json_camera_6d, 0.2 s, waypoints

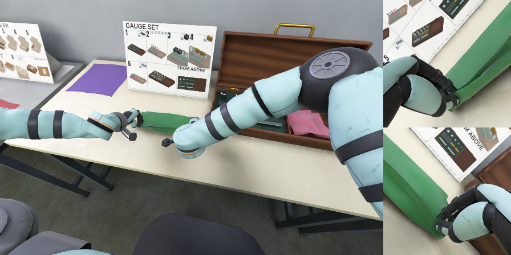R 12 22 592, 6 43 90, 19 -89 41, 0, tips 14 37 103, 18 47 105, 3 42 103. L -215 -13 624, 6 43 90, -20 89 -41, 0, tips 14 -35 103, 18 -47 105, 4 -46 104. Base. Head 11 46. Camera 516, -2 -60 -80
{"right": {"position": [0.012, 0.022, 0.592], "rotation": [-0.980, -0.148, 0.134, 0.191, -0.890, 0.413], "gripper": 0.000, "thumb": [0.014, 0.037, 0.103], "index": [0.018, 0.047, 0.105], "middle": [0.003, 0.042, 0.103]}, "left": {"position": [-0.215, -0.013, 0.624], "rotation": [0.979, 0.152, -0.138, -0.196, 0.891, -0.410], "gripper": 0.000, "thumb": [0.014, -0.035, 0.103], "index": [0.018, -0.047, 0.105], "middle": [0.004, -0.046, 0.104]}, "base": [0.000, 0.000, 0.000], "head": [0.201, 0.800]}

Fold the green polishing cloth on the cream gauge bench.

{"right": {"position": [0.009, 0.038, 0.591], "rotation": [-0.980, -0.148, 0.136, 0.191, -0.893, 0.407], "gripper": 0.000, "thumb": [0.017, 0.063, 0.088], "index": [0.016, 0.026, 0.094], "middle": [0.004, 0.036, 0.099]}, "left": {"position": [-0.217, 0.003, 0.623], "rotation": [0.979, 0.151, -0.138, -0.195, 0.894, -0.404], "gripper": 0.000, "thumb": [0.017, -0.062, 0.088], "index": [0.016, -0.027, 0.095], "middle": [0.004, -0.037, 0.100]}, "base": [0.000, 0.000, 0.000], "head": [0.200, 0.800]}
